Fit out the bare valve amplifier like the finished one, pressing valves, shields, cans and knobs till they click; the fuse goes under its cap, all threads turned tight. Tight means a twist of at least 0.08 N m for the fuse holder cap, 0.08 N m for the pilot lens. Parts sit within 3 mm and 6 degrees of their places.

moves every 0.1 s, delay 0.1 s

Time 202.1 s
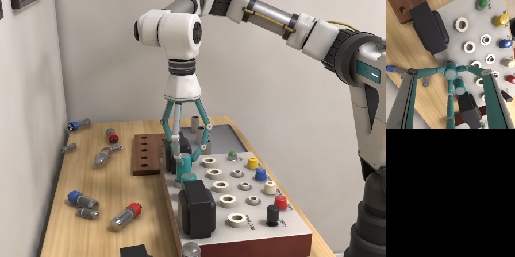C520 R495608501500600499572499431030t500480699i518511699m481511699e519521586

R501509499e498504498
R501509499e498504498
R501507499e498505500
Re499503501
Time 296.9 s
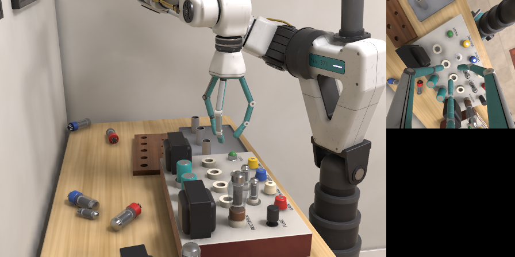C520 R519597512498600503566504425042t500472700i524513700m476514700e478519587

R453495560503517503500
R454497560503517504500
R454499560503516504500
R454500560503516504500
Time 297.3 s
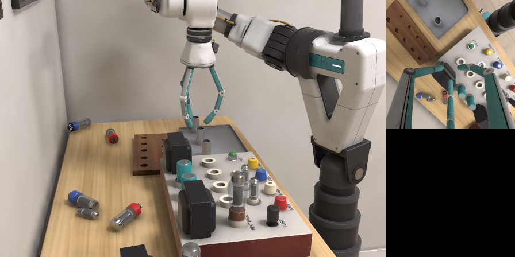C520 R500595536495600506548508412042t500472700i524513700m476514700e481524614

R453501560503516504500
R453502561503516505500e528528554
R453502560503517505500e529527550
R454503560503517505500e529528545
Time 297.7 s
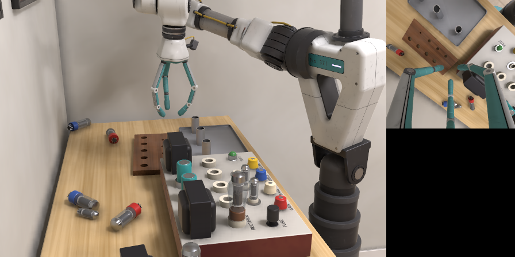C520 R485595555493599510532511406042t500472700i524513700m476514700e490534635

R453504560502516505500e529529540
R453506560502516505500e528527534
R453506560502516506500
R454507560502516506500
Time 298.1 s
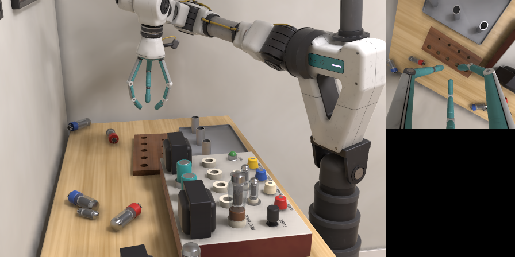C520 R466597579490599513509514401042t500472700i524513700m476514700e500544650

R454508560502516506500
R454509560502516506500
R454511560502516506500
R453512560502516506500
